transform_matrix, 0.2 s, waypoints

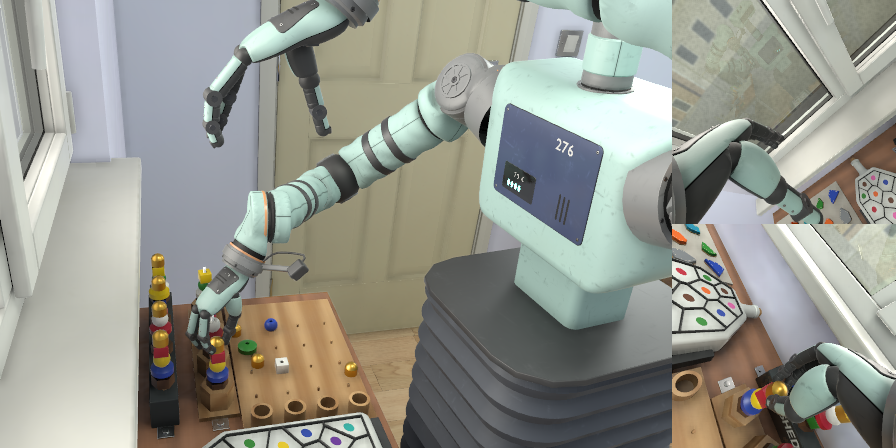R 484 -146 123, 0 0 -100, 94 33 0, 14, tips 13 27 104, 19 53 105, 4 53 105. L 482 83 530, 0 0 -100, -100 0 0, 81, tips 13 10 103, 18 -89 104, 3 -90 105. Base. Camera 637 590 705, -36 -82 -45, -93 37 8
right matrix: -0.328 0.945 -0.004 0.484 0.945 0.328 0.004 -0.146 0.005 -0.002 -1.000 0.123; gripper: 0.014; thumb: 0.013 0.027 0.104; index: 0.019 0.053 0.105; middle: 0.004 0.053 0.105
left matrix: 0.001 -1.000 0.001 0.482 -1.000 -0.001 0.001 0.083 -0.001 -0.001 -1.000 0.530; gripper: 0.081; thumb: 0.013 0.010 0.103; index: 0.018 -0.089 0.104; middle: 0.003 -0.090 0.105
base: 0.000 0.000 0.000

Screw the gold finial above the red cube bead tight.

right matrix: -0.115 0.993 -0.004 0.484 0.993 0.115 -0.001 -0.147 0.000 -0.004 -1.000 0.124; gripper: 0.000; thumb: 0.015 0.046 0.096; index: 0.018 0.043 0.101; middle: 0.005 0.043 0.100
left matrix: 0.000 -1.000 -0.001 0.482 -1.000 0.000 0.001 0.084 -0.001 0.001 -1.000 0.530
base: 0.001 0.000 0.000
